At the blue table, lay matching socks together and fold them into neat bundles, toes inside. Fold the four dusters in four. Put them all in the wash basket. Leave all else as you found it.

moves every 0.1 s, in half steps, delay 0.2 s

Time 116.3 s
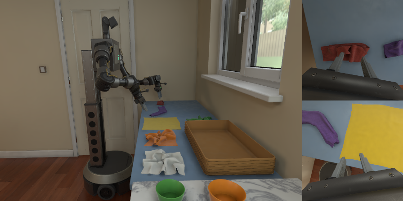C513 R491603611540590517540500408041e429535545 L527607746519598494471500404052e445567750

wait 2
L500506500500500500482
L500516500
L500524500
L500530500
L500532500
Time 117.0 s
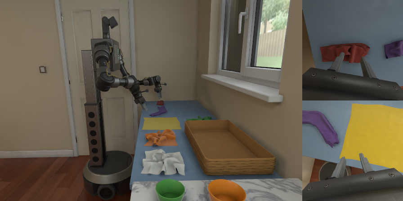C513 R491603611540590517540500408041e429535545 L527610746519598494471500404035e445567747

L500532500e501496470
L500532500
L500530500
L498526500
L500516500
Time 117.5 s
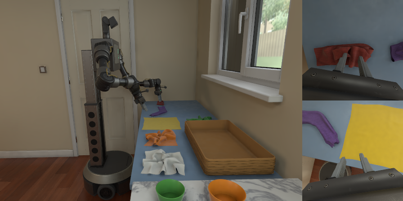C513 R491603611540590517540500408041e429535545 L527619746519598494471500404034e445566740

L500508500
hold
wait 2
L501502506500500500484
L503502510
hold
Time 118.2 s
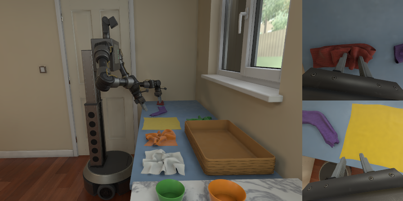C513 R491603611540590517540500408041e429535545 L527620746519598494471500404029e445566738

hold
hold
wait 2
L502502504500500500482
L501502508
L501500506
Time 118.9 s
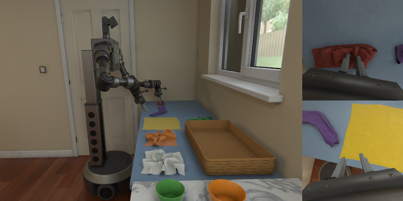C513 R491603611540590517540500408041e429535545 L528621747519598494471500404018e445566738

hold
hold
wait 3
L500494500
L498488498
L495480493498502500500
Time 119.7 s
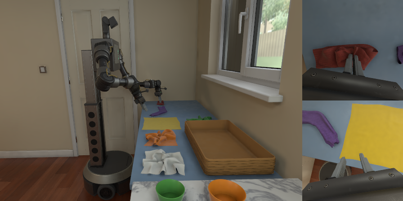C513 R491603611540590517540500408041e429535545 L528620748519598494471500404004e445566739

L493476489496502502500
L493474487492504503500
L492476485487506505500
L492482485487506505500
L495488489492504503500
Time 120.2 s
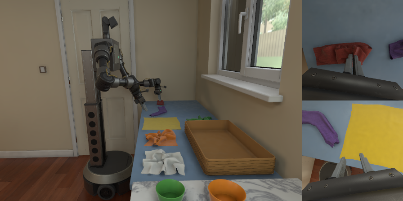C513 R491603611540590517540500408041e429535545 L526614745517598488469494405004e445566741

L499494494
hold
hold
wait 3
Le514494502
Le522490503
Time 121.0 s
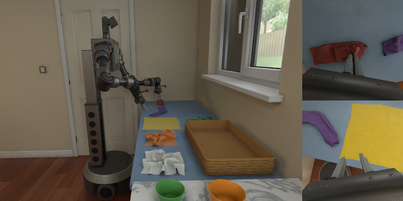C513 R491603611540590517540500408041e429535545 L526613744515598485467490406004e445566741

Le526490503
Le526490505
Le526488503
Le526486499
Le527484497
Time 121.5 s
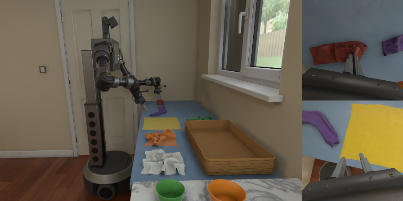C513 R491603611540590517540500408041e429535545 L526613744516598484467490406004e451564741

L498496496498504502500
L499494490494506503500
L498490484489508505500
L497484477485510506500e501500512
L493484471483512508500e497502508
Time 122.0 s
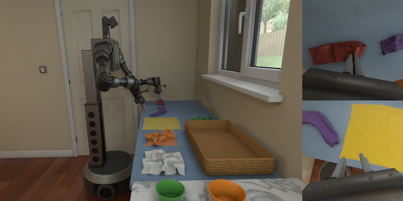C513 R491603611540590517540500408041e429535545 L525612742513597480464486408004e455562742

L490486467481516508500e496502498
L486490464481518508500e497502488
L482496466481520510500e498500486
L480502467483520508500e502498486
L479506469485520508500
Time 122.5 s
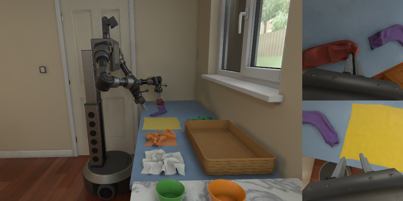C513 R491603611540590517540500408041e429535545 L522609733501593464453469417004e454562742

L481510472489520507500
L481516476496518504500
L480520480500518500500
L480520480500518500500
L482522482502516496500
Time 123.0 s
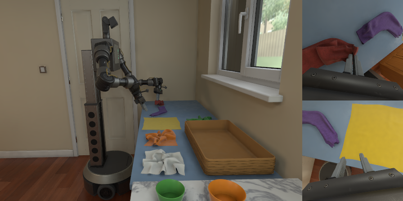C513 R491603611540590517540500408041e429535545 L518611727491590458443461428004e454562738

L485526486507512493500
L489526491511510489500
L491522491512508487500e482508486
L494516495509504489500e489504493
Le496502498
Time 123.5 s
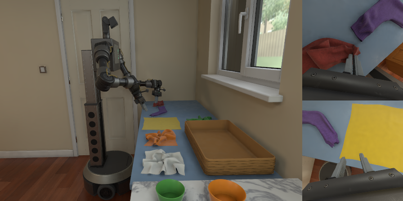C513 R491603611540590517540500408041e429535545 L514618723491593464432468434004e449563734

hold
hold
hold
hold
hold
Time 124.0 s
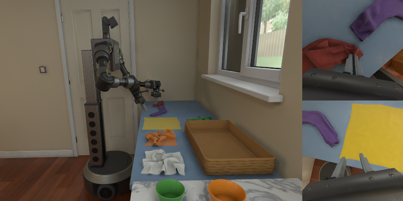C513 R491603611540590517540500408041e429535545 L514619723494594467431473433004e449564734

Le508496503
hold
L500500500502502498500e510496503
L498502498506502497500e502498500
L498506498511502491500
L496506498511500491500e491502493
